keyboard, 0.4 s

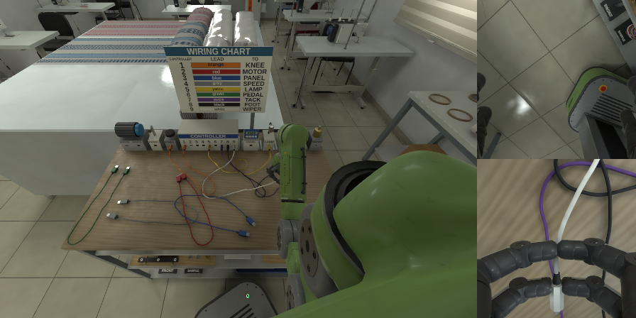R 175 658 441, 0 100 0, -65 0 76, 0, tips 18 -5 130, 18 8 130, -18 11 129, -18 -11 129. L -566 685 -95, 0 100 0, 61 0 79, 126, tips 18 74 147, 18 -74 147, -18 -74 147, -18 74 147. Base. Head -30 50. Camera 711, 0 76 65, 100 0 0

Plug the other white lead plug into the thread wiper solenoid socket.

R> d56 r2 w13 q4
